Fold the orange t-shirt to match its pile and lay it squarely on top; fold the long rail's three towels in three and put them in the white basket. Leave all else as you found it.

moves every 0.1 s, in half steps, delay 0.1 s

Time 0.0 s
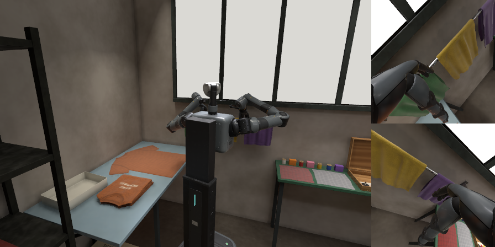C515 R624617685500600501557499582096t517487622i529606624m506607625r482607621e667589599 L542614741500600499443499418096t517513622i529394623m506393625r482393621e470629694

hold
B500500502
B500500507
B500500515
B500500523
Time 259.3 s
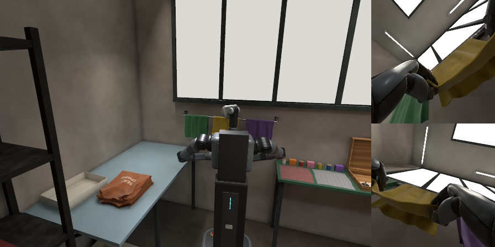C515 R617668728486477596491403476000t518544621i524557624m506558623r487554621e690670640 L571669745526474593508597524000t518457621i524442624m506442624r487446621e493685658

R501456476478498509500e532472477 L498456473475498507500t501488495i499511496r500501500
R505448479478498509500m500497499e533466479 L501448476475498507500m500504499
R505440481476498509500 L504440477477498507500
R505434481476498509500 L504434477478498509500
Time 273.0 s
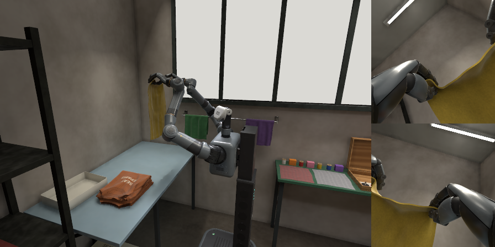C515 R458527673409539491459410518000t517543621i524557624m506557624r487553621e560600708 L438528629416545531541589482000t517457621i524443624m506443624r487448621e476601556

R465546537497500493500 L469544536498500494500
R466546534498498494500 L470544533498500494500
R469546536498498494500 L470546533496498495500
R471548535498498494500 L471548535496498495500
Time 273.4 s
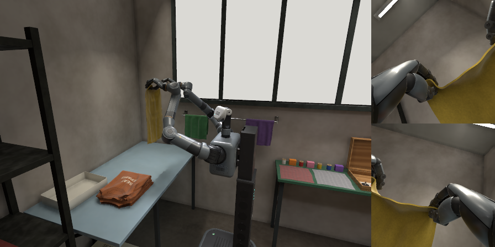C515 R450538682411544489455413519000t517543621i524557624m506557624r487553621e560605710 L431538637418549530545587481000t517457621i524443624m506443624r487448621e474605559

R470550533496498495500e505514509 L472550532498498494500
R469552531497498493500 L473552530497500493500
R470552529497498493500 L472550528497500493500
R472554528497498493500 L472552528497498493500
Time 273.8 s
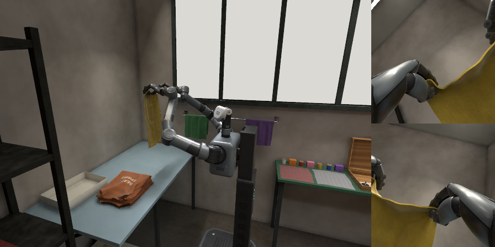C515 R443549689413548487450416520000t517543621i524557624m506557624r487553621e560608711 L424550644420553528549584479000t517458621i524443624m506443624r487448621e473609562

R472554528497500493500 L474554527497498493500
R472554528498500494500 L474556527498498494500
R471556526498498494500 L476554526498498494500e497518510
R473556525497498493500 L477556524497498493500e498516507
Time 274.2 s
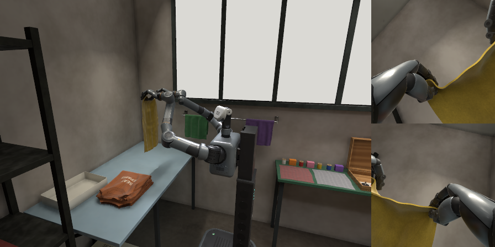C515 R436563696416552485446419522000t517543621i524557624m506557624r487553621e560613713 L418564651423559525555581478000t517458622i524443624m506443624r487448621e472615565

R477556524497498493500 L479556523497498493500e498520507
R477558524497498493500 L479556523498498494500e498522511
R477558524498498494500 L478556521498498494500e497522510
R478560521498500494500 L478560521497500493500e498522505
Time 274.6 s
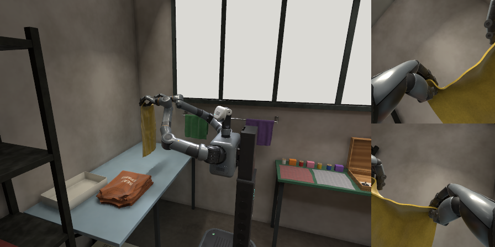C515 R431574701419556482441422522000t517544621i524557624m506557624r487553621e559616713 L414575655425563523559578478000t517458622i524443624m506443624r487448621e472619567

R478560521497500493500 L480562521497500493500
R479560519497498493500 L481560518498498494500
R480560516498498494500 L483558517498498494500
R483558517498498494500e501510502 L484556515498498494500
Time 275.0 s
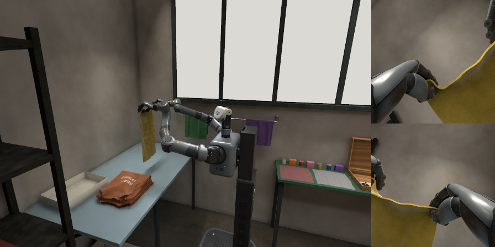C515 R426588706422560480437426523000t517543621i524557624m506557624r487553621e558620714 L409588660428567521563574477000t517458622i524443624m506443624r487448621e471624569

R484550515498498494500 L486550514498498494500
R489538511499500496500 L490540508498500494500
R494530507499500496500 L494528507
R497514503 L497514503
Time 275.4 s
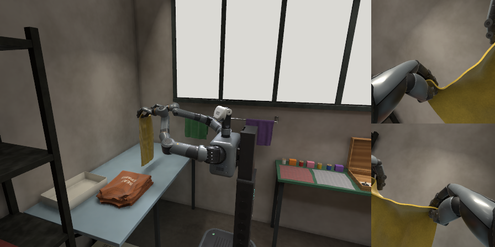C515 R422599709425562479434429524000t517544621i524557624m506557624r487553621e557623714 L406600663431570519566571476000t517458622i524443624m506443624r487448621e471628570

hold
hold
hold
hold
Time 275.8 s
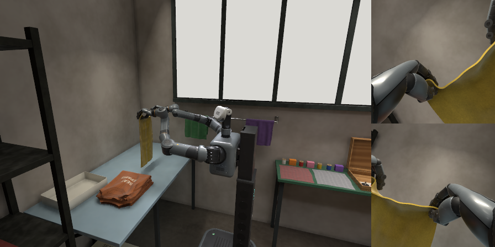C515 R422601710425563478433429524000t517543621i524557624m506557624r487553621e557623714 L406602663432570519566571476000t517458622i524443624m506443624r487448621e471629570

hold
R501498497
hold
hold
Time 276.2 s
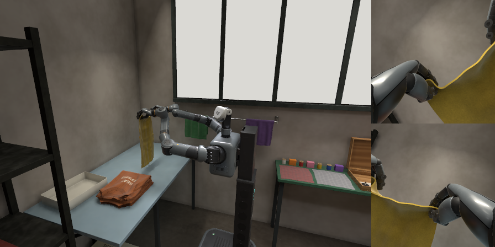C515 R422601709425563478433429524000t517543621i524557624m506557624r487553621e557623714 L406602663432570519566571476000t517458622i524443624m506443624r487448621e471629570

hold
hold
hold
hold
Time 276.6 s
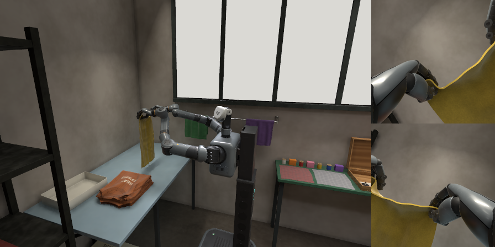C515 R422601709425563478433429524000t517543621i524557624m506557624r487553621e557623714 L406602663432570519566571476000t517458622i524443624m506443624r487448621e471629570

hold
hold
hold
hold
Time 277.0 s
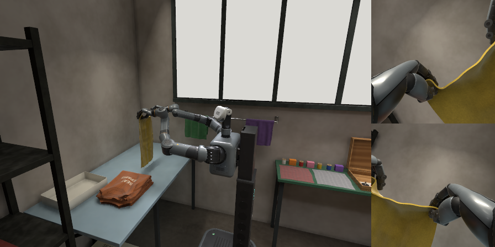C515 R422601709425563478433429524000t517543621i524557624m506557624r487553621e557623714 L406602663432570519566571476000t517458622i524443624m506443624r487448621e471629570

hold
hold
hold
hold
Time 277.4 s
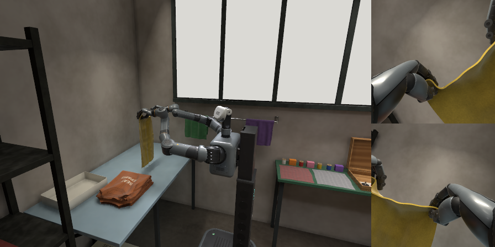C515 R422601709425563478433429524000t517543621i524557624m506557624r487553621e557623714 L406602663432570519566571476000t517458622i524443624m506443624r487448621e471629570

hold
hold
R502508499499500498500 L501508497499498498500
R506518498 L505518496499498496500
